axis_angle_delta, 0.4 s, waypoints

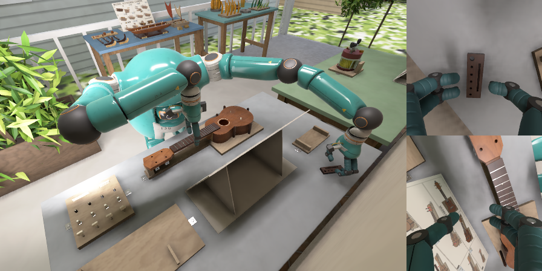R 374 6 168, 0 1 -100, -98 19 1, 48, tips 0 -33 146, 12 32 147, -12 32 147. L 640 474 23, -1 0 -100, -95 32 0, 40, tips 0 29 130, 12 -28 130, -12 -28 130. Base. Camera 857 -175 646, -67 30 -68, 43 90 -3

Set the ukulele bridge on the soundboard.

right position: 0.0 0.0 0.0; gripper: 4.9; thumb: 0.0 0.0 0.0; index: 0.0 0.0 0.0; middle: 0.0 0.0 0.0
left position: 0.0 0.2 -2.9; gripper: 4.0; thumb: 0.0 0.0 0.0; index: 0.0 0.0 0.0; middle: 0.0 0.0 0.0
base: 0.0 0.0 0.0
